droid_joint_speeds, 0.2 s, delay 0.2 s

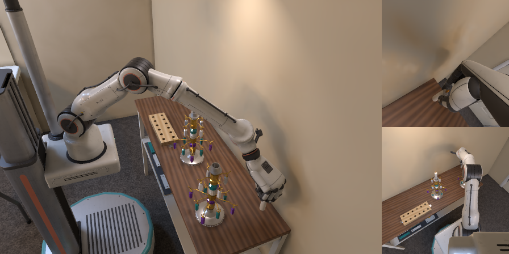R joints 33 45 76 -50 35 54, 695 -472 130, 3 -4 -100, 43 -90 5, 6, tips 21 46 177, 22 83 178, 9 62 92, -14 58 81, -31 59 73. Torso joints 506. Base. Camera 170 -952 945, 30 74 -60, 93 -36 3

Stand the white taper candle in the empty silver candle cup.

[0.15, -0.60, 0.45, 0.44, -0.08, -0.40, 1.00, 0.000, 0.000, 0.000, 0.000, 0.000, 0.000, 0.000, 0.005, -0.002, 0.002, 0.007, -0.003, 0.000, 0.000, 0.000, 0.000, 0.000, 0.000, 0.00]
